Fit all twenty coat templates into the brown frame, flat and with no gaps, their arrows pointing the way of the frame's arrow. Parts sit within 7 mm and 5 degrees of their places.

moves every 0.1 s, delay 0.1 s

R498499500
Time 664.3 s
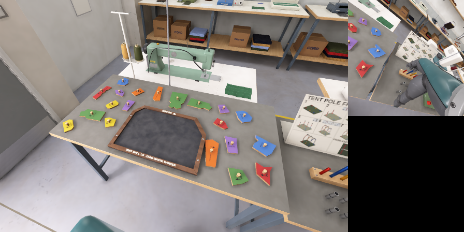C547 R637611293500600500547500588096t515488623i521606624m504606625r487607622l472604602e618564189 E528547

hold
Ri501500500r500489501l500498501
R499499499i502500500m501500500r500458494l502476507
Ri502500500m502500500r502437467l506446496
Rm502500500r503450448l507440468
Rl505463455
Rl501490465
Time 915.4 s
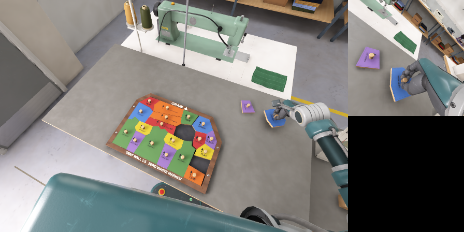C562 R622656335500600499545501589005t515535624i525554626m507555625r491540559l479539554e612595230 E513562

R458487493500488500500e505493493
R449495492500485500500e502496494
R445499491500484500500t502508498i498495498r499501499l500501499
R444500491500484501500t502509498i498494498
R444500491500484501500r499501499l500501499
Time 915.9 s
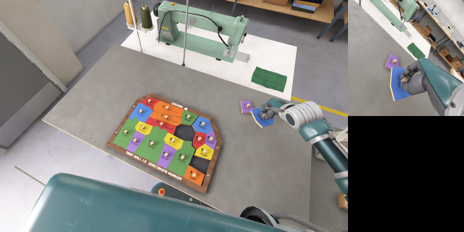C562 R596652331500600499519501598004t515536624i524555626m506555625r490541557l479541552e613595228 E513562

R445499491500484500500t502509497r500501499l500501499
R445499491500484500500
R445500491500483500500t502509497i498493497m500496498r500502499
R445499492500483501500
R445499492500484501500
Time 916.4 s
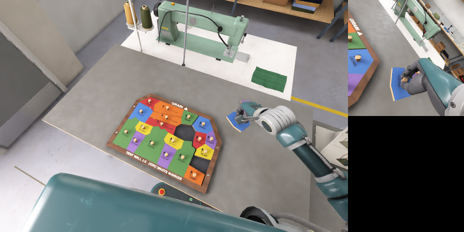C562 R571652327501600500492501600004t515536624i524555626m506555625r490543556l478542551e609600230 E513562

R445499491500484500500t502510497i498493497
R445500491500484500500
R445499491500484500500
R445500491500484501500
R446502491500484501500i498492498
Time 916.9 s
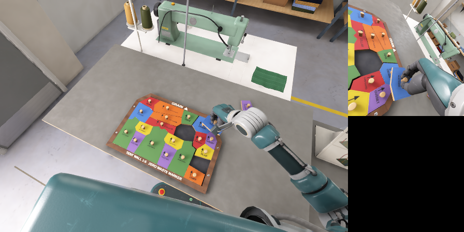C562 R542652323500600499464501593004t515536624i524555625m506555625r490543556l478542551e602608238 E513562

R446505492500484500500
R452507493500486500500
R461509494500488500500
R474509495500492500500
R483507497500495501500
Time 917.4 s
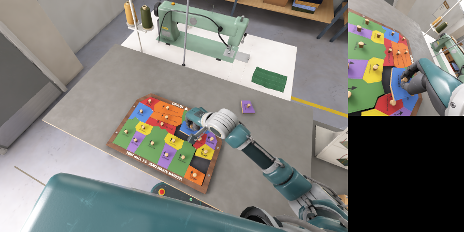C562 R519655320500600499442501581004t515536624i524555626m506555625r490543556l478542551e592615245 E513562

R491504498
hold
hold
Ri498491496m500497499
hold
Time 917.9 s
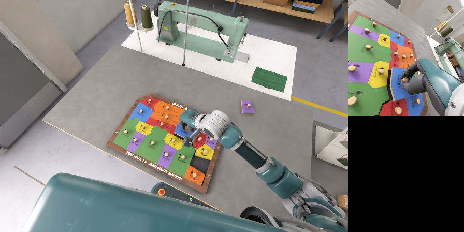C562 R516657319499600499439500580004t515536624i524555626m506555625r490543556l478542551e591616246 E513562

hold
hold
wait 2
R500500499
hold
hold
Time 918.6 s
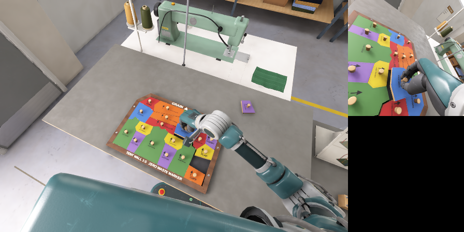C562 R516657319499600499440500580004t515536624i524554625m506555625r490543556l478542551e591616245 E513562

R499500500
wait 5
R498504499
R497508499
R497509499
R497509499
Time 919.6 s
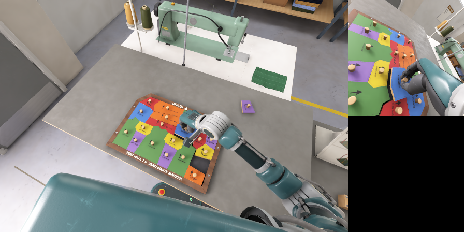C562 R516659320499600499440500580004t515536624i524554625m506555625r490543556l478542551e591616245 E513562

R498509499t503510497
R499509499
R499508500
R499507499
R499504499
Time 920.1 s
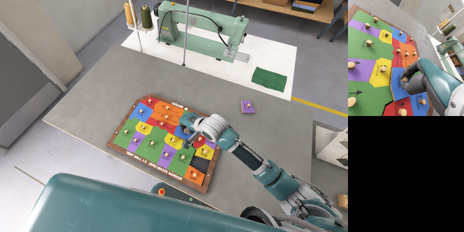C562 R515664320499600499439500580004t515536624i524554626m506555625r490543556l478542551e590617244 E513562

R499502499
R499502499
R499502499
hold
hold
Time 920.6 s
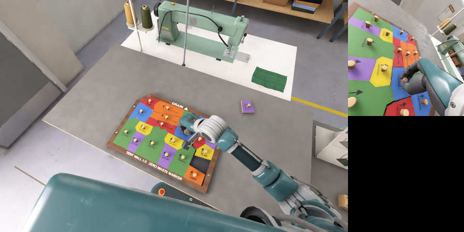C562 R515665319499600499439500580004t515535624i524554626m506555625r490543556l478542551e590617244 E513562

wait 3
R499501499t502505499i499496499m500499500
Rt500499500i500499500m500499500
R499502499i500501500m500501500
Rt500499500i500502500m500502500
Rt500498500i500503500m500503500
R499499499t500497500i500503500m500503500
R499490499t500492500i501511500m500509500r500498503l500498502
R500480500t500492500i499512499r500499503l501497503
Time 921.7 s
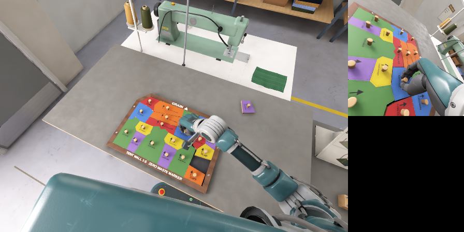C562 R515664319499600499440501580014t515531624i525559626m506560625r490543556l478541551e590617244 E513562

R502473500t500497500i499507500m500505500r500498506l501498505
R506472502t500501500i499501500r500499503l500500504e512490508
R515478506l500500503
R526486511r500500502
R538493516500501500500l500500502
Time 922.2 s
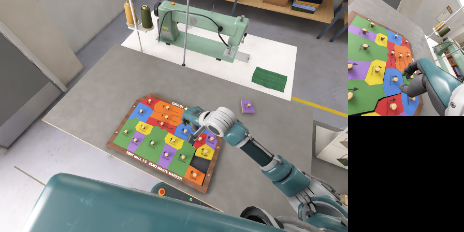C562 R524652323499600499440500580022t515528624i524566625m506565625r490541562l478539557e596612246 E513562

R547498520500502500500r500500502
R551500522500502500500r500500502l501500502
R551499523500502500500r500500502
R551500522
R551499522500502499500r500499501
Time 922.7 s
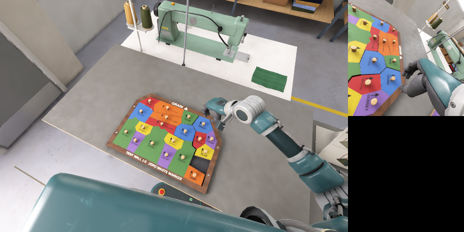C562 R548652333499600499442500581022t515528624i524565625m506565625r490541565l479539559e606601245 E513562

R551500522r500499501
R551499522500502500500
R551499522
R551500522501502499500
R550502522
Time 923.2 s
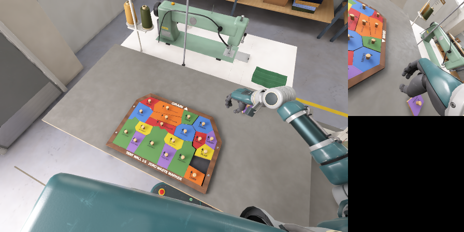C562 R578652346500600499445501583022t515528624i524565625m506565625r490540566l479539560e610595248 E513562

R549505522500502499500
R543508519
R535509516
R524509510
R514508505501501499500
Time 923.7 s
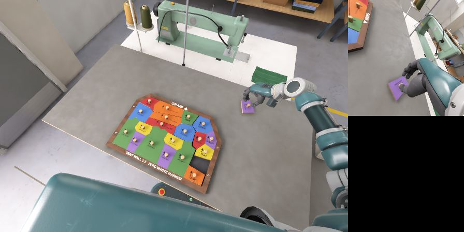C562 R597656354500600498446501584022t515528624i524565625m506565625r490540566l479539560e607595255 E513562

R506504502
hold
R499499499500500500500
hold
hold
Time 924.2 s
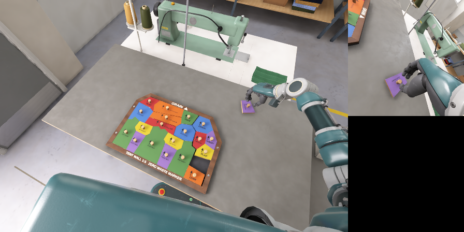C562 R599658355500600499447501585022t515528624i524565625m506565625r490540566l479539560e607595256 E513562

hold
R498503500
R498508500
R498513500
R498514500
R499514499
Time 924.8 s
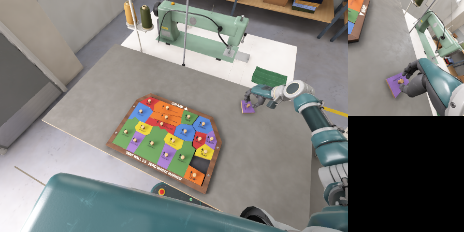C562 R598663355500600499447501585022t515528624i524565625m506565625r490540566l479539560e605597257 E513562

R499512499t500502500i500498500m500498500
R499508499t500505500i500495500m500495500
hold
R499501499t500504500i500495500m500495500
Rt500504500i500495500m500495500
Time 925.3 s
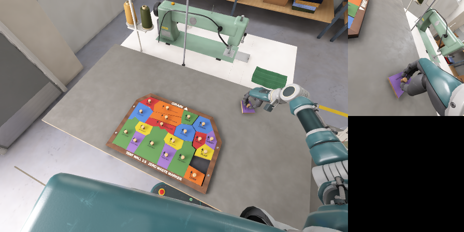C562 R598667355500600499447501585012t515533624i524560625m506560625r490540566l479539560e603598258 E513562

Rt500504500i500495500m500495500
Rt500504500i500495500m500495500
Rt500499500i500499500m500495500
Rt500502499i500498499m500499499
Rt501508498i499496499m500499499r500500499l500500499
Rt501513496i499494498m500498498r500500497l500500497
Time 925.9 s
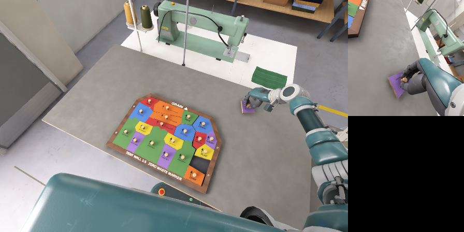C562 R599667355500600499447501585006t515535625i524557626m506555625r490540566l479539559e603598258 E513562

Rt501510497i499495498
Ri499494498m500497498r500500497l501500497
R498495499i498494498r500500497l501501498
R499488499m500497499l501501498
R498480498t501509498r500500497l500500498
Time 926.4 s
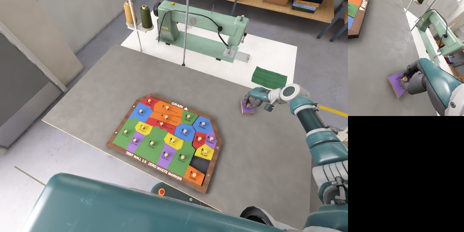C562 R598665355500600499447501585004t515536624i524557626m506554625r490540561l479540555e604598257 E513562

R496473496500499500500l500500498
R490471490500496500500t501510497r500501497l500500498
R483474483500492500500i499493498l500501498e513489486
R474482474500489500500m500496498
R467491465500486500500t501511497i498492497r499501499l500501499
